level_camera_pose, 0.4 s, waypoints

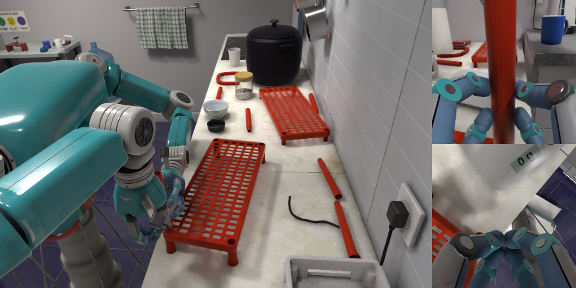R -142 427 399, 0 100 1, -96 0 27, 4, tips 0 -9 124, 9 0 123, 0 9 124, -9 0 124. L -148 505 546, -2 -2 -100, -73 -69 3, 24, tips 0 18 122, 21 0 122, 0 -20 122, -19 0 122. Base. Camera 637, -3 53 85, 100 6 0
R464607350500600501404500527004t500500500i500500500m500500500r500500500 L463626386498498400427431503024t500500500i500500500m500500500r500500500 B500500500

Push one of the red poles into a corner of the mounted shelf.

R464607350500600500404500528004t500500499i499500500m500500499r501500499 L463626386499499400428431502028t500503500i503500500m500497500r497500500
